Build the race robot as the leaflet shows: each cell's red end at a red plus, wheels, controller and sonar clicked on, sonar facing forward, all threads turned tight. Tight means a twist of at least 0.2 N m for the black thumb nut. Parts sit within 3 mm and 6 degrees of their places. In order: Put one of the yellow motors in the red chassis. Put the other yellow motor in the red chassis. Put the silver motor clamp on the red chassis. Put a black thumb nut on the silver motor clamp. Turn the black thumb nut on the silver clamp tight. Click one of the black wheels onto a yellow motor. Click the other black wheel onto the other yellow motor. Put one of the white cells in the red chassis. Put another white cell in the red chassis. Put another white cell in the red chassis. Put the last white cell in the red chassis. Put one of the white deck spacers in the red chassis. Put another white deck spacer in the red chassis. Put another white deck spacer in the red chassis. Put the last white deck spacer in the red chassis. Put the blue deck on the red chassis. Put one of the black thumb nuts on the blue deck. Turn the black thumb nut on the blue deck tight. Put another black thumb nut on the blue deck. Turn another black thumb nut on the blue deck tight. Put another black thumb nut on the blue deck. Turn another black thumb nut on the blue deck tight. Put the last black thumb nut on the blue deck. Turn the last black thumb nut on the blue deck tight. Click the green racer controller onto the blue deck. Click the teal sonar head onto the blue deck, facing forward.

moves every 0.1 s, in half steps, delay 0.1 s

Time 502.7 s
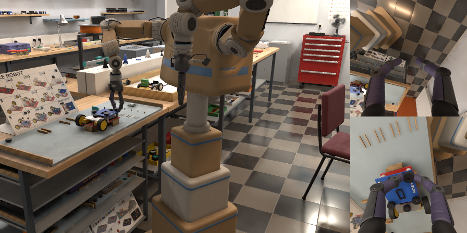C518 R427626656499600500562501421018t500482646i500517647e415531701 L506572512500600500491500400031t500524646i500477647e557490497

R502496501499612502500
R502496501500612500500
R502498501500614500500
R502498501500612500500e497498496
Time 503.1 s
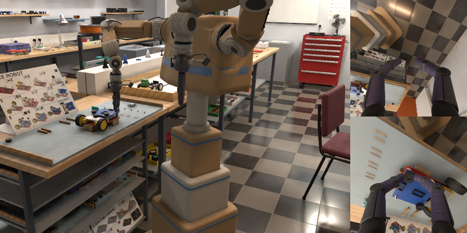C518 R427626656499600500487500401018t500483646i500517647e416531701 L506572512500600500491500400031t500524646i500477647e557489497

R502496501499612502500
R502496501497610501500
R502496501498578499500
R502496501500534500500
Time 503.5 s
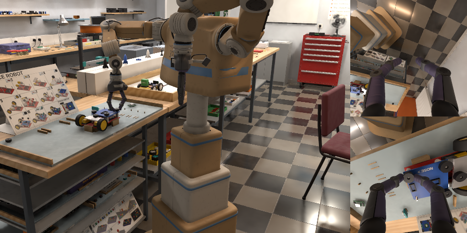C518 R427626656499600500420499440018t500482646i500517647e416532701 L506572512500600500491500400031t500524646i500477647e557490497

hold
hold
Rt500511496i500483493
Rt500505499i500493498
Rt500499500i500501500
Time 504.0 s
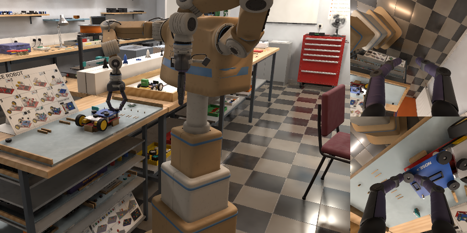C518 R427626656499600500412500453018t500482646i500517647e416532701 L506572512500600500491500400031t500524646i500477647e557490497

Rt500497500i500503500
Rt500496500i500505500
Rt500495499i500505499
R502498501t500497500i500504500
Ri500502500
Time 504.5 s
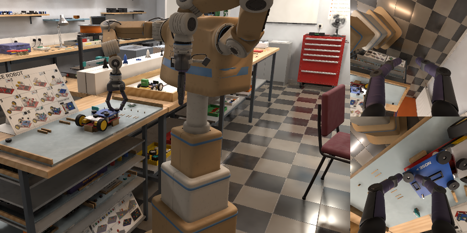C518 R427626656499600500412499452028t500478646i500522647e416532701 L506572512500600500491500400031t500524646i500477647e557490497

hold
R502492501
R502486501500498500500
R502488501500464500500
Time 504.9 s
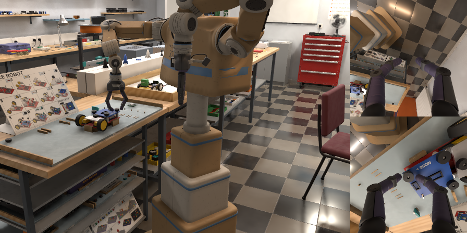C518 R427625656499600500412500452031t500476646i500523647e416532701 L506572512500600500491500400031t500524646i500477647e557490497

R502494501500422500500
R502496501500394500500e499492497
R502496501500388500500
R503496499500386500500
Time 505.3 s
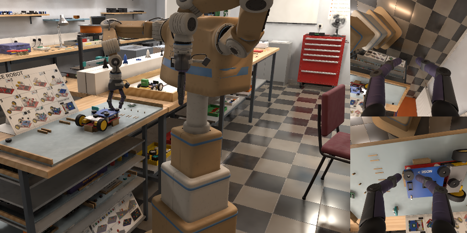C518 R427624656499600500450499414031t500476646i500523647e416531702 L506572512500600500491500400031t500524646i500477647e557490497

R502498501502386501500
R502498501502386501500
R502498501502386501500e496492495
R502498501501388498500
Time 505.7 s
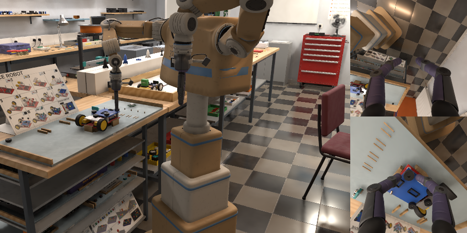C518 R427624656499600500528500404031t500476646i500523647e416531702 L506572512500600500491500400031t500524646i500477647e557490497

R502498501501388498500
R503498499500386500500
R503496499500386500500
R502496501502388501500
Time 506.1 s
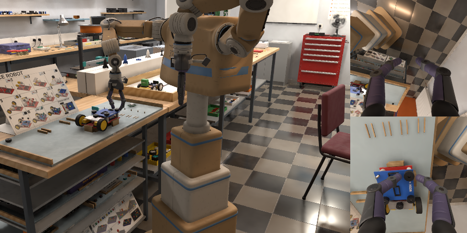C518 R427624656500600500588500452031t500476646i500523647e416530701 L506572512500600500491500400031t500524646i500477647e557490497

R502498501502386501500e497496494
R502498501500384500500
R502498501500386500500
R502496501500386500500e497492496
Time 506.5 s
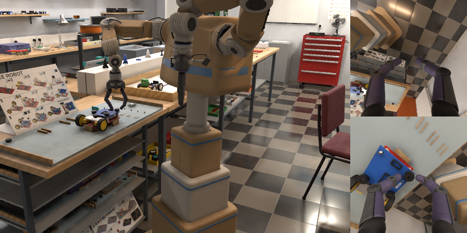C518 R427624656500600500595500530031t500476646i500523647e416530701 L506572512500600500491500400031t500524646i500477647e557490497

R502498501500386500500
R503498499500386500500
R502498501500388500500
R502496501500386500500
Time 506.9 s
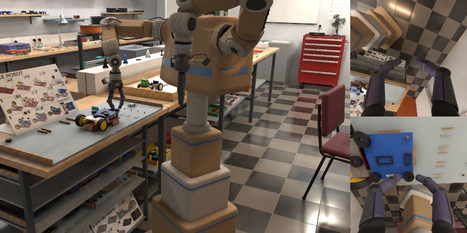C518 R427624656500600500545500589031t500476646i500523647e415529701 L506572512500600500491500400031t500524646i500477647e557490497

R504496502500386500500
R504498502500386500500e497494494
R502498501500388500500
R500498500500388500500
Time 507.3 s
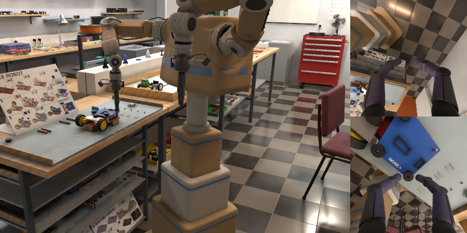C518 R427624656500600500467500595031t500476646i500523647e415529701 L506572513500600500491500400031t500524646i500477647e557490497

R502498501500386500500
R502498501500386500500
R502496501500388500500e497494492
R502502501500420500500
